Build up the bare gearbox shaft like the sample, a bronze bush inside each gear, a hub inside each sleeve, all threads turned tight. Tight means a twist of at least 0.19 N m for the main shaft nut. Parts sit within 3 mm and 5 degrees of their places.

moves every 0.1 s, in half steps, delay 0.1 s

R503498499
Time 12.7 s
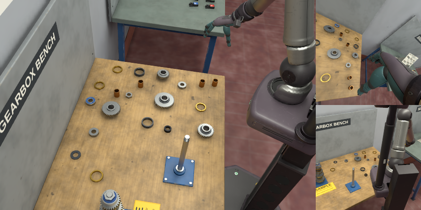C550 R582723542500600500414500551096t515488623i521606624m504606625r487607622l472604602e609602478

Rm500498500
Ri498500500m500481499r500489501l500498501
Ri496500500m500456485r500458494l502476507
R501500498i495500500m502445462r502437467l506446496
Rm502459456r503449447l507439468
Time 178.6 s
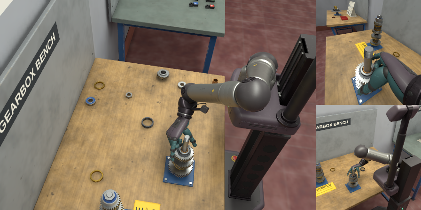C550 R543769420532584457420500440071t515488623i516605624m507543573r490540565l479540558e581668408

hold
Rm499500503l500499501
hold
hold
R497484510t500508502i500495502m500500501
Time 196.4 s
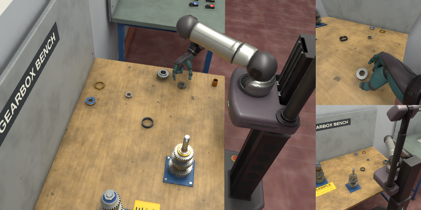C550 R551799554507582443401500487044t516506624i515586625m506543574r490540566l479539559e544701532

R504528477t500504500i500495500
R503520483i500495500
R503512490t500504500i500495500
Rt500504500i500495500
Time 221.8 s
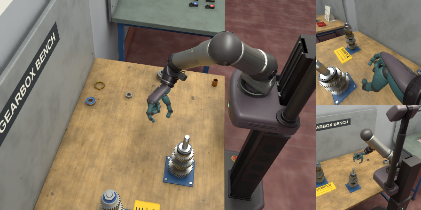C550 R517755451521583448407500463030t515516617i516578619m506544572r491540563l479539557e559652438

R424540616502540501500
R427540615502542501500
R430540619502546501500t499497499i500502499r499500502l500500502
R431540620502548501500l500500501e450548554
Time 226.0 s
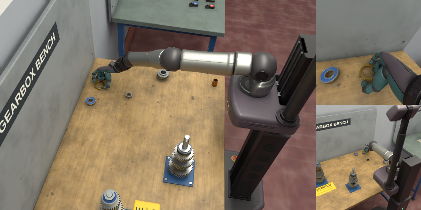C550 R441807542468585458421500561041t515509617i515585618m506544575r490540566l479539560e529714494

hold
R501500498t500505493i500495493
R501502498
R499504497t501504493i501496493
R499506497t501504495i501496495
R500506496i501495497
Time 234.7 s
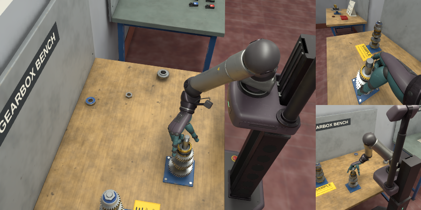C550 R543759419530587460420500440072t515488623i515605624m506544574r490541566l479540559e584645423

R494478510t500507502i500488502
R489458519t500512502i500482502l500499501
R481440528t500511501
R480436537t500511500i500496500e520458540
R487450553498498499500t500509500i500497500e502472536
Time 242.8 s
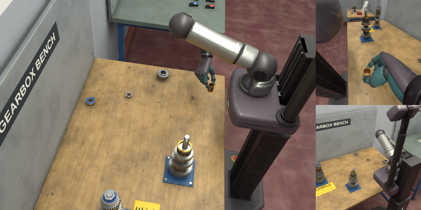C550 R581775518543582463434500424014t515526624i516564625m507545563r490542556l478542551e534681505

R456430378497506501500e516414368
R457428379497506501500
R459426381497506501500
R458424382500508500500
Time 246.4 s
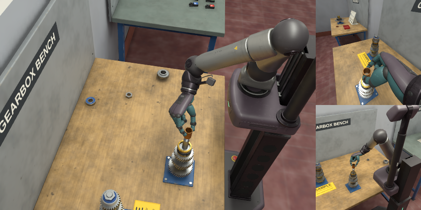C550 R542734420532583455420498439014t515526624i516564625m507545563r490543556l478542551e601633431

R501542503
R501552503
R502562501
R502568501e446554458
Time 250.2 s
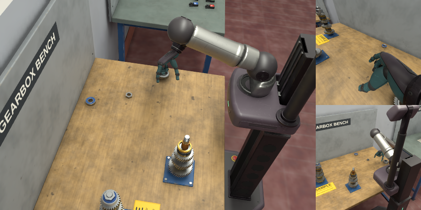C550 R528771525513584448403499475058t515497624i515596625m506544574r490540566l479539560e532677493

R493548633502510501500
R493550633503510499500
R493552633503510499500
R492552630502510501500
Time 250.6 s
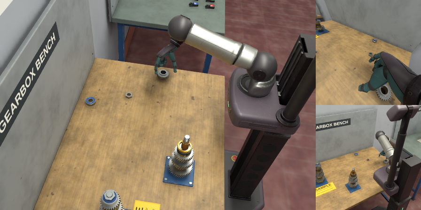C550 R527779546510584447402499480058t515497624i515596625m506544574r490540566l479539560e535688511

R495552618502508501500
R495552602502508501500
R498546571502508501500
R498538543
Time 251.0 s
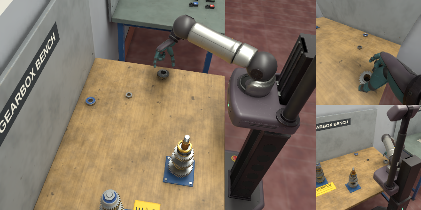C550 R525787567508584447401500485058t515497624i515596625m506544574r490540566l479539560e542699528

R500524519
hold
hold
hold
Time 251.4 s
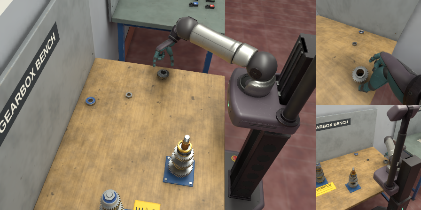C550 R525793572507585447401500487058t515497624i515596625m506544574r490540566l479539560e545704533

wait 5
R502498497
R503498495
hold
hold
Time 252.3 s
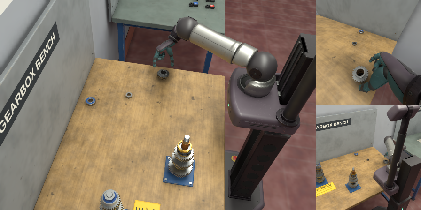C550 R525793572506585447401500487058t515497624i515596625m506544574r490540566l479539560e545704532

R501498498
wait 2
R503524483t500505500i500493500
R505546468
R504562458t500505500i500493500
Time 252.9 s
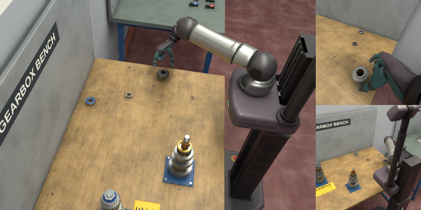C550 R525793572506585447401499487056t516498624i515594625m506544574r490540566l479539560e545704532

R504554463t499505500i499493500
R504536474t499505500i499493500
R504518486t500505500i500494500
Rt500504500i500499500
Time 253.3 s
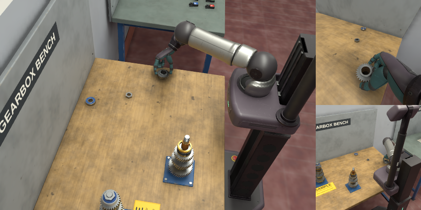C550 R525802566506585447401500487044t515505624i515585625m506544574r490540566l479539560e543708530

Rt500499500i500499500
Rt500509500i501489500m500500499r500500499l500500499
Rt501519499i502479498m500500497r500500497l500500497
Rt502527497i503472496
Rm500500497r500500497l501500497
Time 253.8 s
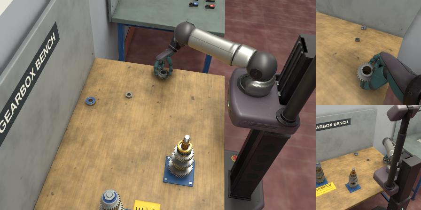C550 R525803565506585447401499487041t515508624i515583625m506544573r490540565l479539558e543708530

Rt502527496i503472495m500500497r500500497l501501498
Rm500500497l501501498
Rm500500497r500500497l500500498
hold
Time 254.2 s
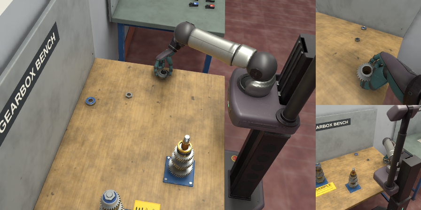C550 R526803565506585447401500487040t515509624i516583625m506544569r490540561l479540555e543708530

R501492498i502472495m500500497r500501497l500500498e495504492
R501480498e493496491
R502464489m500500497r500501498l500501498
R504446474500496500500
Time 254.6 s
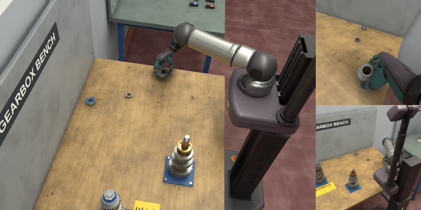C550 R526802565506585447401500487040t514508624i515583625m506544565r490541558l479540553e543709529

R507434446500494500500m500501498r500501498l500501499
R509424415500492500500
R510420390500490500500
R512418374500490500500t503527496r499501499l500501499
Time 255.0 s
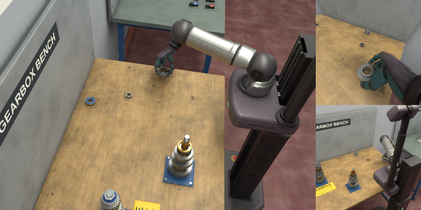C550 R526792557508585448401500485040t514508624i515583625m506545563r490542556l478541551e539701523

R513422368498488499500
R511424367498488499500e475422385
R512424365498488499500
R512424365500488500500
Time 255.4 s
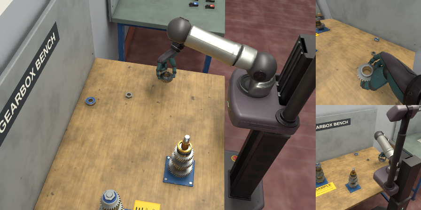C550 R528780536511585449402500479040t514508624i515583625m506545563r490543555l478542551e533687506

R512424365500490500500
R513422368498488499500e516420379
R513420368498488499500
R511418372498486499500
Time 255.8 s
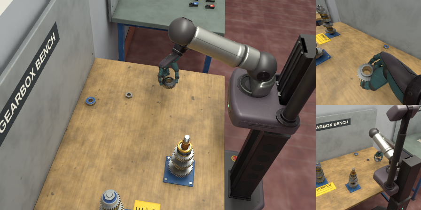C550 R530768514514585450404500473040t514508624i515583625m506545563r490543555l478542551e533674486

R512414374498486499500
R512410377498486499500e569410383
R512408377498484499500e584410385
R514408378500484500500e601412388
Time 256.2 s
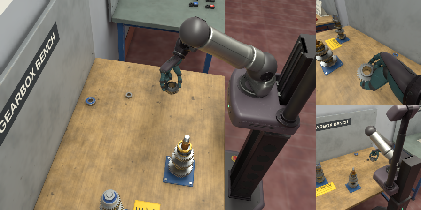C550 R531755494518585451406500466040t514508624i515583625m506545563r490543555l478542551e541659467

R515414376500482500500t504527496e614416398
R517420373497482501500e626422405
R520432368497482501500e633430416
R523442363497484501500e640438425
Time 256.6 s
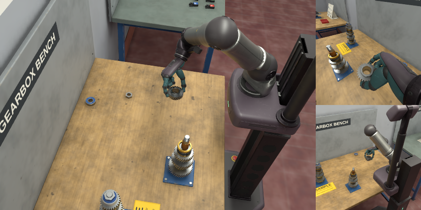C550 R533741473523585453410500457040t516508624i515583625m506545563r490543555l478542551e558645449

R525452359500484500500
R527460356500486500500
R527466356498486499500
R530474355498486499500e629474467
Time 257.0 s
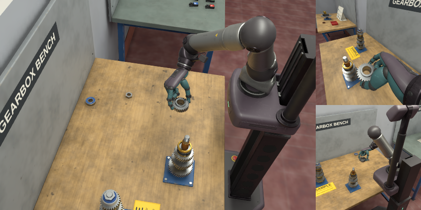C550 R537734450527585455414500449040t516508624i515583625m506545563r490543555l478542551e581636437

R527482360497486501500
R526492369499486502500
R522500392499490502500
R517508424500492500500
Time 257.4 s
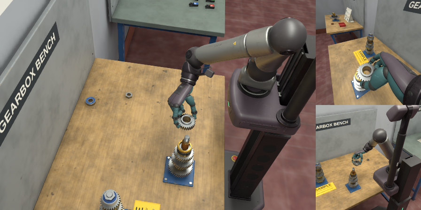C550 R541732427531585457418500442040t516508624i515583625m506545563r490543555l478542551e600633432

R509510457500494500500
R504508481
hold
hold
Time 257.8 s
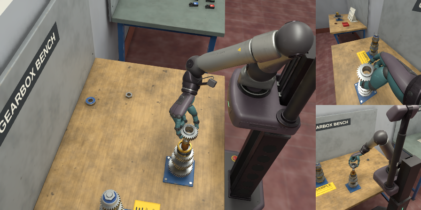C550 R543734419532585458420500440040t516508624i515583625m506545563r490543555l478542551e604633430

hold
Rt501527496
hold
hold
R501498505
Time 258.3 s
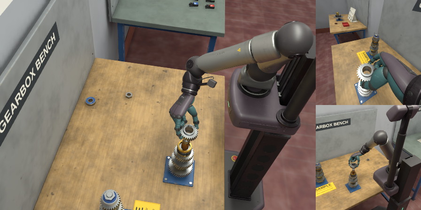C550 R543734419532585458420500439040t515509624i515583625m506545563r490543555l478542551e604633430

hold
hold
hold
hold
R501504503497500501500
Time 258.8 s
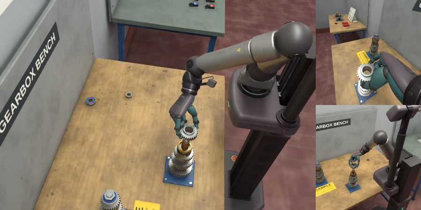C550 R543734420532585458420500439040t515509624i515583625m506545563r490543555l478542551e604634430

R501514503e484516484
R501526503
R501532503
R501538503
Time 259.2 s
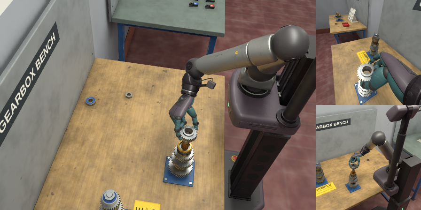C550 R542737420532585457420499439040t515509624i515583625m506545563r490543555l478542551e602635428

R501540503
R502536504
R503530502
R503532502
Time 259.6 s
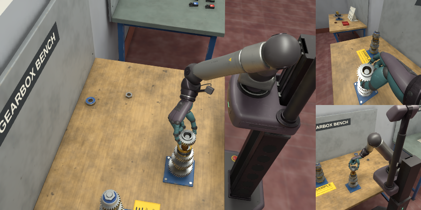C550 R542744420532585457420499439040t515509624i515583625m506545563r490543555l478542551e596640424

R502540504e470534473
R501540503
R501534503
R502526501
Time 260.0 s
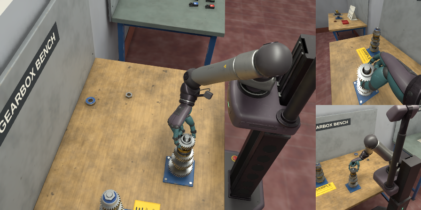C550 R542750420532585457420500439040t515509624i515583625m506545563r490543555l478542551e591645420

R502522504
R502516504
Rt504527496
R502500501
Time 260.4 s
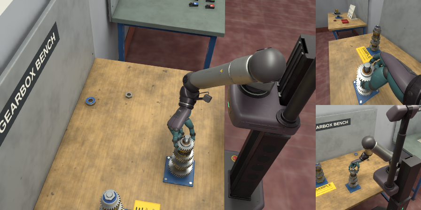C550 R542754420532585457420499439040t515509624i515583625m506545563r490543555l478542551e588648418

hold
hold
R502502501t501514499i501486499
R501500503t499500500i500500501
R496482511t500498500i500502500
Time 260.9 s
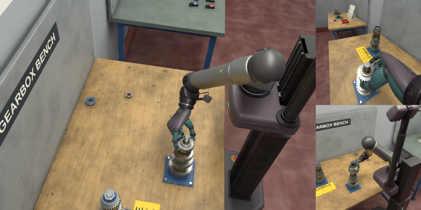C550 R542754420532585457420499439041t516508624i515583625m506545563r490543555l478542551e587648418

R488462521t500496500i500504500
R482442531t500491500i500510500m500499503r500499502l500499501e516464528
R475436539500502500500t499489500i500512500m500499506r500498506l501497503e515464530
R464450549500508500500t499493500i500508500m500500506r500499505l500498504e496478523
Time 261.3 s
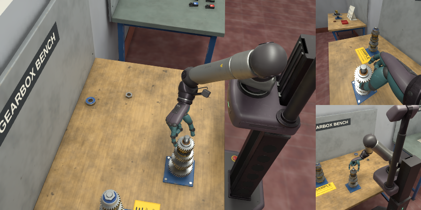C550 R540748423532585457420499440052t516501625i515592626m506544565r490542557l478541551e588645421

R449472558500516500500t499499500m500500506l501499506e468496518
R431500573500524500500t500501500m500500505r500499505e434520514
R417520586500528500500m500499504r500499505l501500504e407538515
R409534595500530500500e392550517
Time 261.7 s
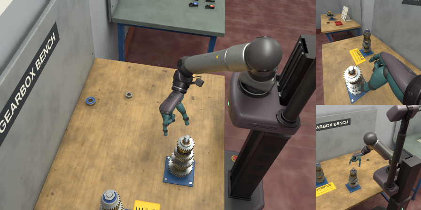C550 R531744432528585455415499447058t515497624i515597626m506544572r490540563l478540557e585644424

R405540597500530500500m500500501e388558524
R404544599500530500500e391560531
R405546597500530500500e397562537
R405548597499532502500l500499501e406562542
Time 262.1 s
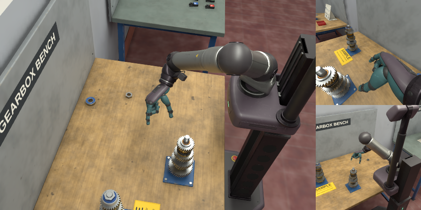C550 R515751447520585451408500462058t515497624i515597626m506543574r490540566l479540559e567652428

R406548596499534502500e412562546
R408550597499538502500e421560546
R408548597500540500500e430556547
R410550598500544500500e439554545
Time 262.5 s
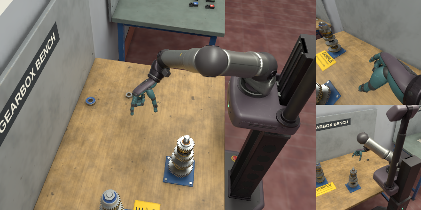C550 R500759462511584447402500480058t515497624i515597626m506543574r490540566l478539560e552662435

R410548598500546500500e446552545
R412548597500550500500e452554541
R412548597502550501500
R412548597501548503500
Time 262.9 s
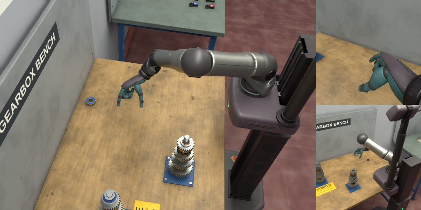C550 R484767478498584446400500505058t515497624i515597626m506544574r490540566l478539560e542671443

R410548598501544503500
R410548598499542502500e462558549
R408548597500538500500
R409550595500536500500
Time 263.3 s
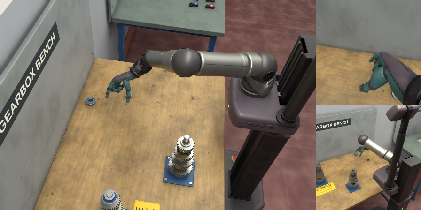C550 R469775494484584448404500529058t515497624i515597626m506544574r490540566l478539560e536679452

R407550594502534501500
R407554594502534501500e471570564
R407556587502534501500e475576562
R413556576502532501500
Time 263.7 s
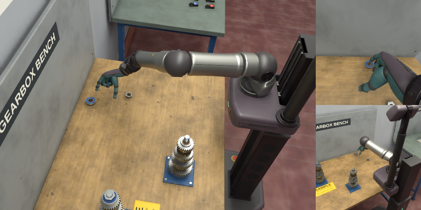C550 R454784509476584451411501546058t515497624i515597626m506544574r490540566l478539560e530689462

R422554561501528503500
R442546540501524503500
R460538520501518503500
R478522506
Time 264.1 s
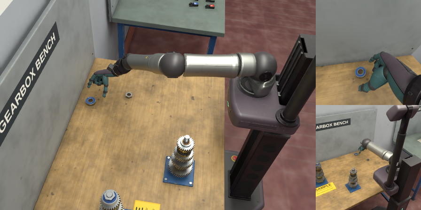C550 R441793519468584455419501558058t515497624i515597626m506544574r490540566l478539560e527700471

hold
hold
hold
hold
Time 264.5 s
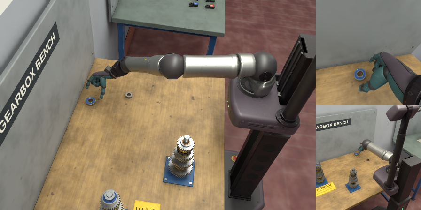C550 R439795519466584457421500561058t515497624i515597626m506544574r490540566l478539560e527703472

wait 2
R498508496t500505500i500496500
R494518490
R489532484i500496500
R484540479t500504500i500496500e502536501
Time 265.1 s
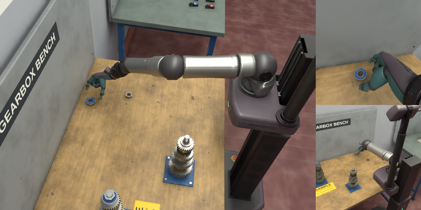C550 R438797518466584457421500561052t515501625i515593626m506544574r490540566l478539560e527704472

R483542478t500504500e502542501
R484540479t500504500i500496500
R489528484500500500500t500504500i500496500
R494520490t500504500
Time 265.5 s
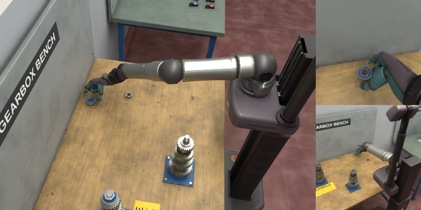C550 R435804515466584457421500561046t515505624i515588626m506544574r490540566l478539560e527710472

R499510495t500504500i500496500
Rt500504500i500496500
Rt500504500i500496500
Ri500496500
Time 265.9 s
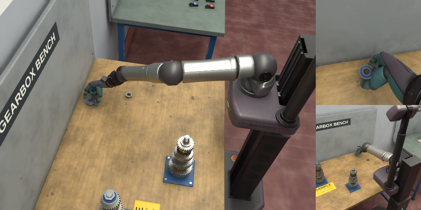C550 R435806514467584457421500561038t515511625i515583626m506544574r490540566l478539560e528712472

Rt500503500i500496500
Rt500503500i500495500
Rt500503500i500495500
Rt500504500i500499500
Rt500502500i500497500
Rt501510499i501489498m500500498r500500498l501501498
Rt501517497i502481496m500500497r500500497
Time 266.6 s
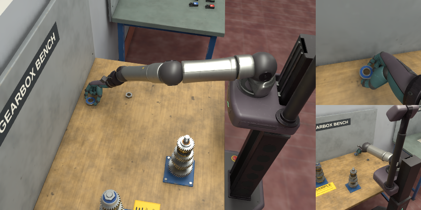C550 R435806514467584457421500561032t515514625i515578626m506544574r490540566l478539560e528712472

Rt501520497i502479496m500500497l501501497
R502490501t501522496i502479496m500500497r500500497l501500497
R503474499m500500497r500500497
R511458493500496500500m500500497l500500498
